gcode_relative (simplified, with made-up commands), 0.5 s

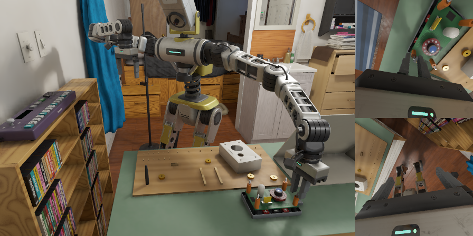R 320 -118 327, 0 0 -100, 0 -100 0, 110. L 354 683 81, 0 0 -100, -51 -86 0, 20. Base. Camera 1013 748 569, -71 -58 -40, -63 78 0

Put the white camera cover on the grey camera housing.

T2 G91 G1 X-33.3 Y-57.5 Z44.2 A0.1 B0.0 C19.7 S53.4
